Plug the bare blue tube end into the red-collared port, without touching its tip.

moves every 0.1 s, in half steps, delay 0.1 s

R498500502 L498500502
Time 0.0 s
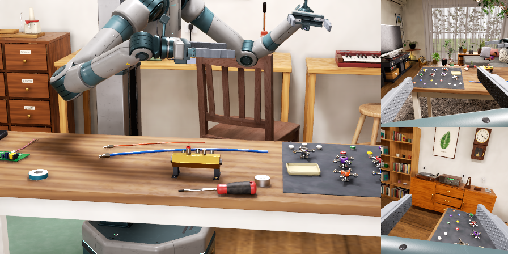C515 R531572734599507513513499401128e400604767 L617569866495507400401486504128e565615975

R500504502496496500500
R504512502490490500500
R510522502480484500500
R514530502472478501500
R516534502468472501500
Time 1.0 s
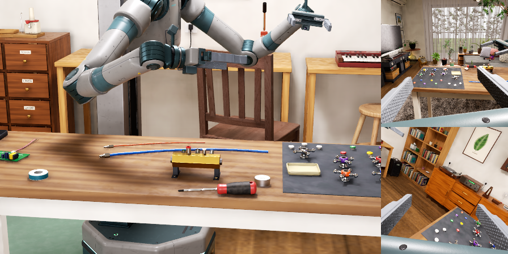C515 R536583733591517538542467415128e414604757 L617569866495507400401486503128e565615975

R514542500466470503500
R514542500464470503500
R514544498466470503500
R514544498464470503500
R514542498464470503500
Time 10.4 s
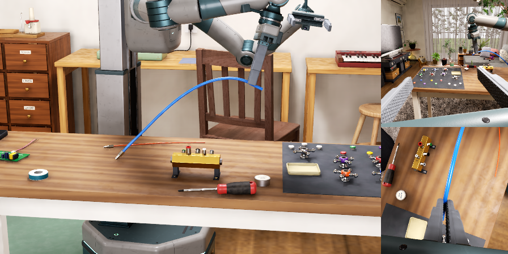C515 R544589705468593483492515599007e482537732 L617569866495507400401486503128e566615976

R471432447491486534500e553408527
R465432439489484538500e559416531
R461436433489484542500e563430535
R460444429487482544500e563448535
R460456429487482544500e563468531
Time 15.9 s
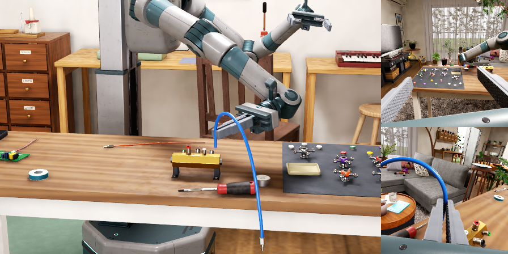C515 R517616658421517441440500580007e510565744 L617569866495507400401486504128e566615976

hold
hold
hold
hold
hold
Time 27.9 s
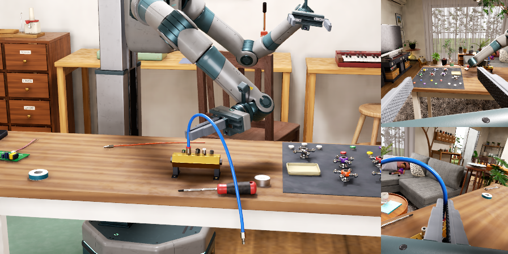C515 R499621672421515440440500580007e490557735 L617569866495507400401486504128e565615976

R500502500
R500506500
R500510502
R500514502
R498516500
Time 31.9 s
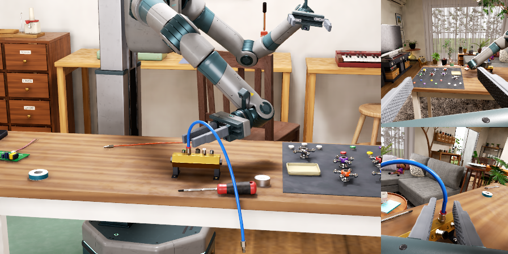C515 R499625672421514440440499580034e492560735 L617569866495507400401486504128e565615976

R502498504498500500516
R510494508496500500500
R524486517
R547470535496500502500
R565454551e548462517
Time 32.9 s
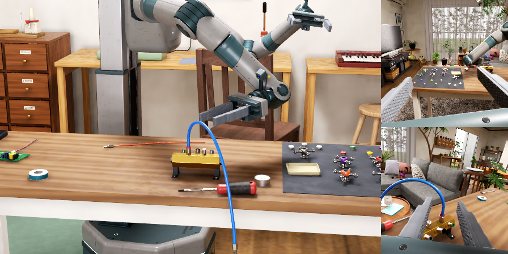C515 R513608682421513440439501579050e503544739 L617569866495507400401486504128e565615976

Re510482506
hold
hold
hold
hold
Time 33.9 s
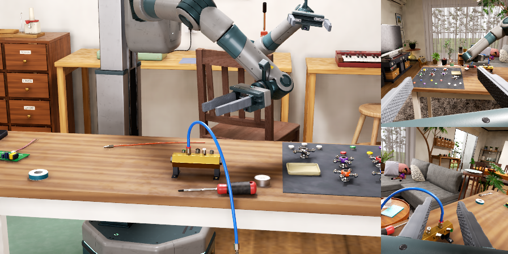C515 R514605682421513440440501580050e504542740 L617569866495507400401486503128e565615976

hold
hold
hold
hold
hold
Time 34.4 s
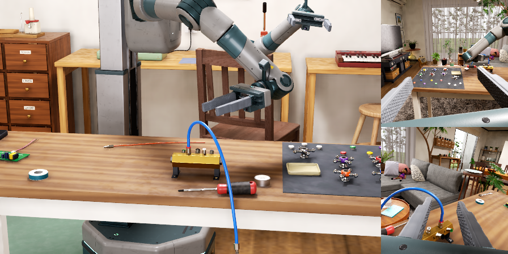C515 R514605682421513440440501580050e504542740 L617569866495507400401486503128e565615976

done
